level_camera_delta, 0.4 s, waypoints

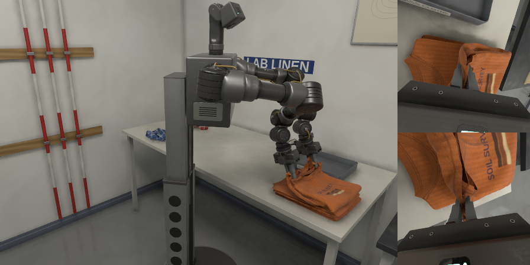R 446 609 1160, 33 93 -15, 59 -33 -73, 9. L 600 610 1285, 37 92 -12, 58 -33 -75, 8. Base. Camera 736, 0 32 95, 100 -1 0

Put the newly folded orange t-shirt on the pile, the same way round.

R486538516501500501497 L486538514501500502497 B500500501
